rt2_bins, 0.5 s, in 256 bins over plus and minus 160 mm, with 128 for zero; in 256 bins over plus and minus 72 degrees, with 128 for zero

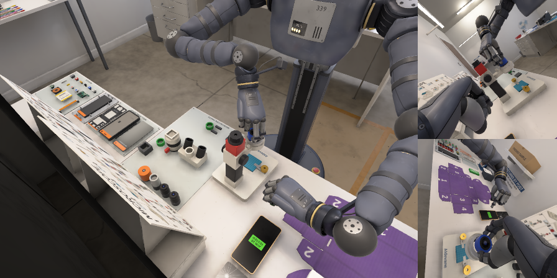R 459 11 185, 0 1 -100, 73 69 1, 35, tips 16 22 124, 24 72 125, 6 71 125, -10 43 56, -22 42 51. L 595 152 148, -12 -49 -87, 21 84 -50, 0, tips 21 -44 80, 17 -48 124, 6 -44 74, -10 -40 66, -22 -39 60. Base. Camera 942 232 754, -50 -42 -75, -59 80 -5

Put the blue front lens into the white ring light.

0 128 128 120 128 128 128 201 128 128 128 128 128 128 128 128 128 128 128 128 128 128 128 128 128 128 128 128 128 255 128 128 128 128 128 128 128 128 128 128 128 128 128 128 128 128 128 128
